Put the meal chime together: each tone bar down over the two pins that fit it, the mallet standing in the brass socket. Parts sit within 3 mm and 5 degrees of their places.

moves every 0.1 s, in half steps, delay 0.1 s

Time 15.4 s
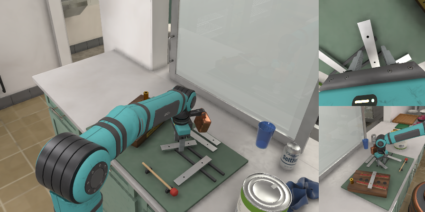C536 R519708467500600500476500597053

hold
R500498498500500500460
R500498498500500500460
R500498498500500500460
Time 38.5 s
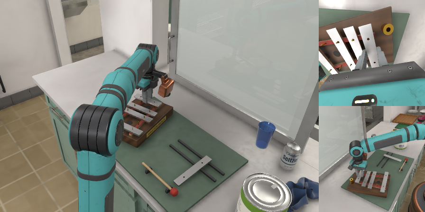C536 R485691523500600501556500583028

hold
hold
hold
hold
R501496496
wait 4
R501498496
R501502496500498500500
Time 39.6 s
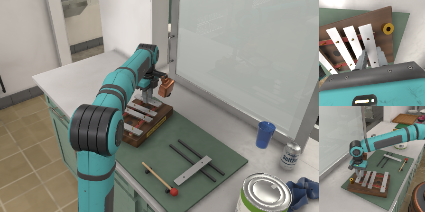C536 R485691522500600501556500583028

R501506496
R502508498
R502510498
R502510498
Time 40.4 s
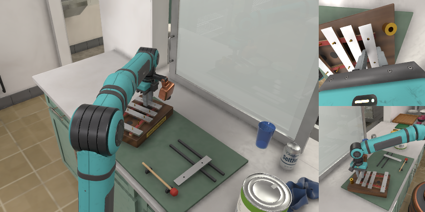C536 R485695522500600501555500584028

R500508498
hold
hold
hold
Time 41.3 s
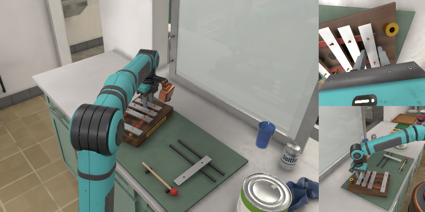C536 R485697522500600500555500584035

R500486498
R499470496
R509448480500490498500
R519430456500476498500
R536436425499464496500
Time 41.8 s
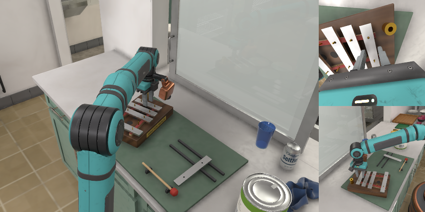C536 R486692521500600500552500585035

R550458398501458496518
R557482385501456496500
R560492378501454496500
R560494378499454496500
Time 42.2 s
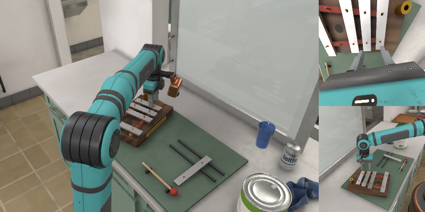C536 R495685504502600501529498596053

R560496376499454496500
R560500376499456496500
R560502376499456496500
R560506378499456494500
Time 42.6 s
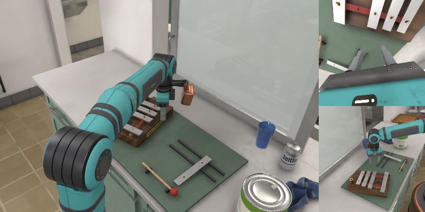C536 R505685482503600502501498600053

R560508378499454494500
R558512378501454494500
R558514378501454496500
R557518381499456496500
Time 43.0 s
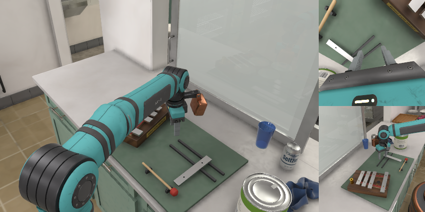C536 R516687461505600503473498596053

R557524383499456496500
R554540389499456494500
R550554400499456494500
R535558429499464496500
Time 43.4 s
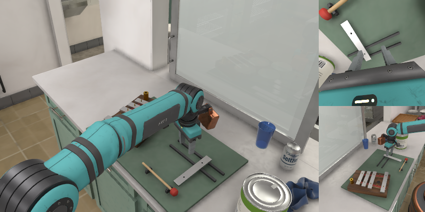C536 R526692441506600505448499585053

R519552458499474496500
R507534483500486498500
hold
hold
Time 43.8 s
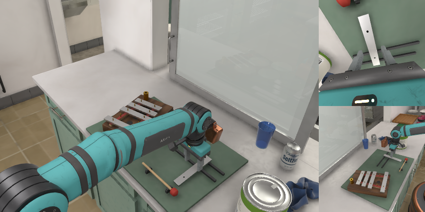C536 R530701433506600506435500576053

hold
hold
hold
R498498500
hold
hold
R498498500
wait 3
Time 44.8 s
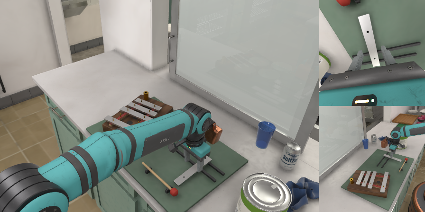C536 R530701434506600506435500576053

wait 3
R500512498
R500524500
R502534500
R502534500
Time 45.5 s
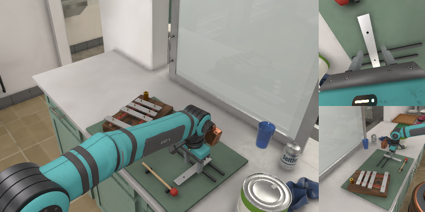C536 R530705434506600506435500576053

R502528500
R500520500
hold
hold
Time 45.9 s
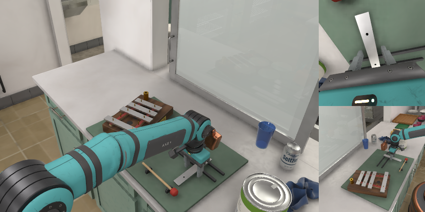C536 R530709434506600506435500576053

hold
R500498498500500500460
R500498498500500500460
R498498498500500500460
R498498500500500500471
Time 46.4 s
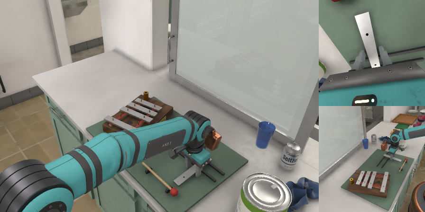C536 R530709434506600506435500576028

hold
hold
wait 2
R500486498
R496472501500502500500
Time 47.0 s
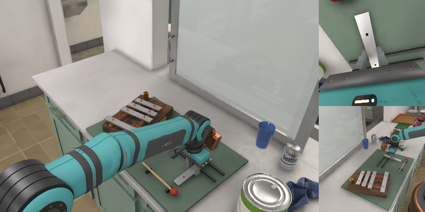C536 R530709434506600506435500576028

R479454518500512500500
R457444536500526502500
R438440555500536502500
R430444563501542504500
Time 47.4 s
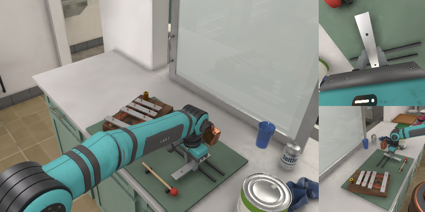C536 R526702438506600505443500582028

R424450568501544504500
R423454570501544506500
R421458572501544506500
R419462573499546506500
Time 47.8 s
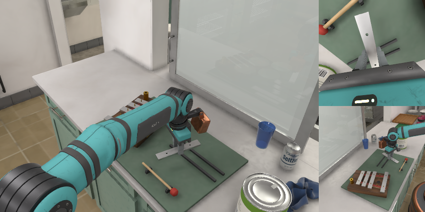C536 R513693450506600503467499594028

R419466575501546504500
R417472575501546504500
R417478575501544504500
R415484575501544506500
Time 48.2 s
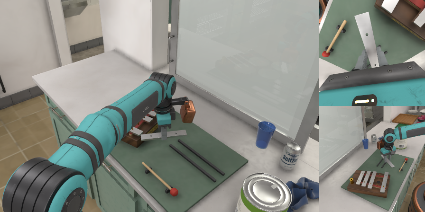C536 R499688463505600502495499600028

R416492577501544506500
R415496575501546506500
R415498575499546506500
R417500575499546504500
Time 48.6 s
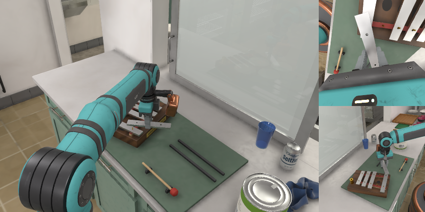C536 R484686477503600501522499597028

R418506577501544504500
R423512572501542504500
R438518555501534504500
R461522535501526504500
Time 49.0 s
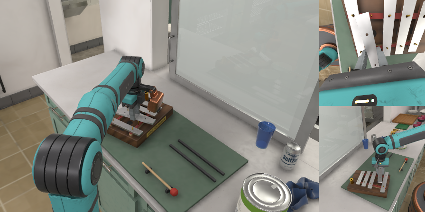C536 R469688491502600500548499588028

R480514516
hold
hold
R502498498
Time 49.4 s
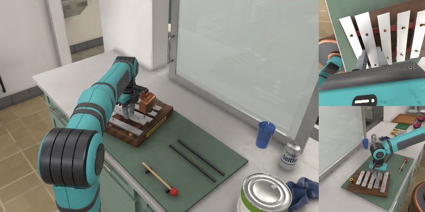C536 R466691494500600500555500584028

hold
hold
R500496498
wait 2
R501496496
hold
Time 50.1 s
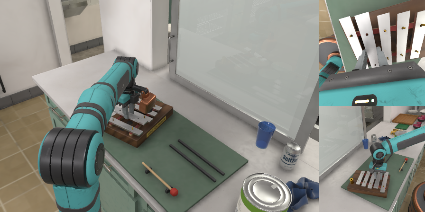C536 R466691494500600500555500584028

hold
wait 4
R500496498500502500500
R500500498500502498500
R500504498
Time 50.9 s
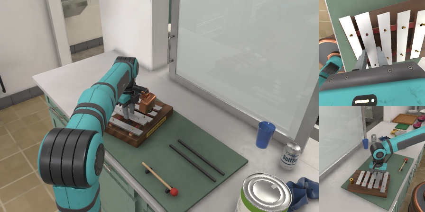C536 R466691494500600500555500583028

R500508498498500498500
R502510498
R502510498
R501510496
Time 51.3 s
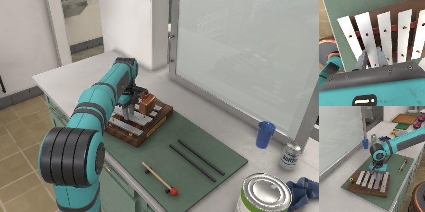C536 R466693494501600499556500583028

R499510496
R499510496
R500510498
R500508498
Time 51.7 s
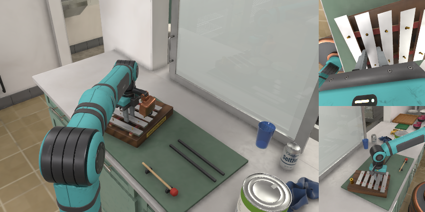C536 R466696494501600499555500583028

R500504498
hold
hold
R500498498502500500510
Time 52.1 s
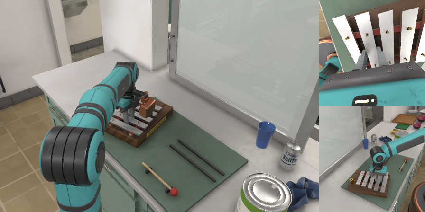C536 R466697494501600499556500583028

R500498498502500500507
hold
hold
R501494496
R501482496
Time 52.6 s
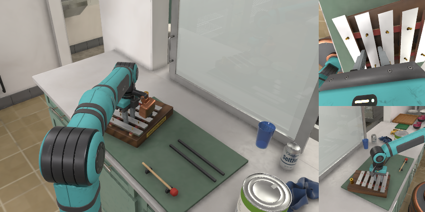C536 R466697494501600500555500583035

R503466491
R515450467502504502500
R529442434503508504500
R544446401505512505500
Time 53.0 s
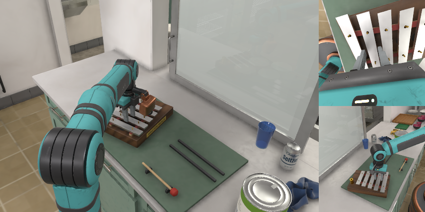C536 R467691491501600500557500583035

R549458384505512507500
R554476377505512507500
R556488375505512507500
R558498375505512505500
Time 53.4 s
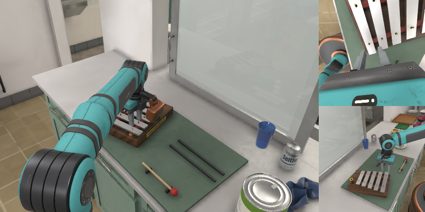C536 R476685471496600504563499578035

R557504373505512505500
R558510375505512505500
R556514375505512505500
R556520377505512505500
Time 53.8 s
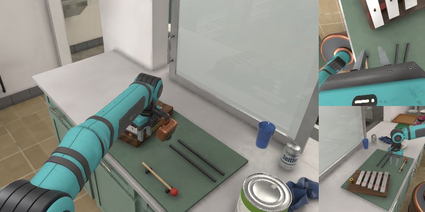C536 R487686449492599508568499573035

R554526379505512505500
R552542388505512505500
R546558401505512503500
R531562432503510504500
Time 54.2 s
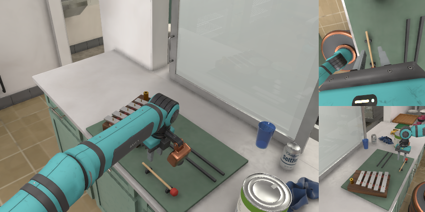C536 R496692428489599512573500568035

R518554462500508502500
R506532487500504500500
hold
hold
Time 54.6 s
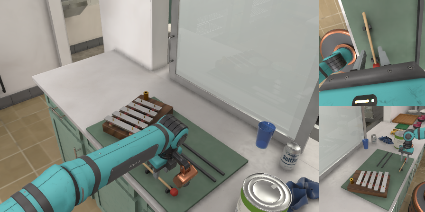C536 R499701422488598514576500565035

hold
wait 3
R498500498
hold
hold
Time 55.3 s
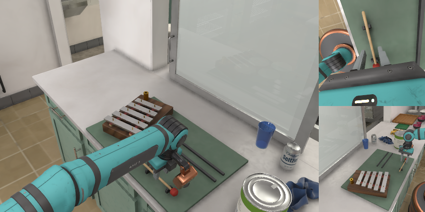C536 R499701422488598514576500565035

hold
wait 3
R500512500
R500526500
R498536500
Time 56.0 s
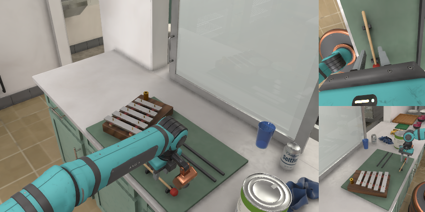C536 R500703422488598514576500565035

R498538498
R498530498
R500522498
hold
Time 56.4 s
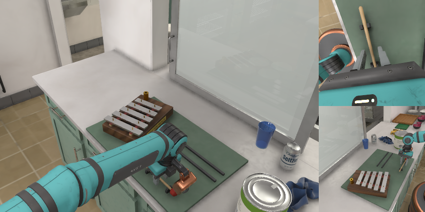C536 R499709422488598514576500565035

hold
hold
R498498498500500500465
hold
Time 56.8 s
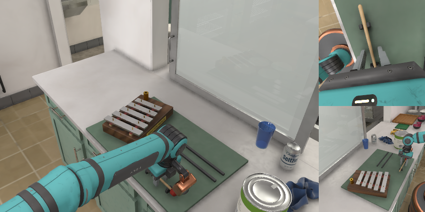C536 R499709422488598514576500565022

hold
hold
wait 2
R500486498
R498470502500500498500
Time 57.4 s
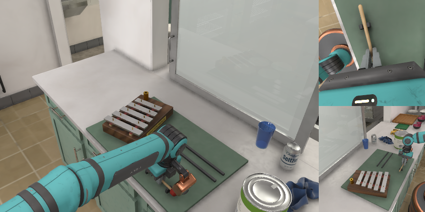C536 R499709422488598514576500565007

R498446514494496491500
R496428533489492482500
R494418558483490472500
R490418575480488467500
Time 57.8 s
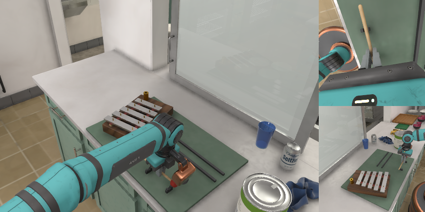C536 R499698427497600508574497568007

R491424589478488465500
R490428595478486463500
R489432599478486463500
R487434600478486463500
